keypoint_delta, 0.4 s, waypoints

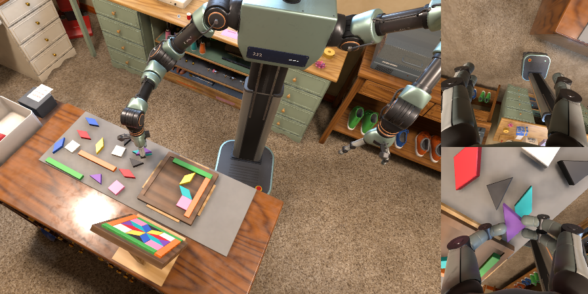R -283 1118 683, 0 100 0, -25 0 97, 22, tips 0 -21 129, 12 18 131, -12 18 130. L 559 857 532, 0 100 0, -98 0 18, 126, tips 0 75 145, 12 -74 147, -12 -74 147. Base. Camera 2084, 5 84 54, 100 -6 0

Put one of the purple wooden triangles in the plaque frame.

R595500426504500519494500482t500503499i500497499m500498500 L501500499499501501499501501 B500500500
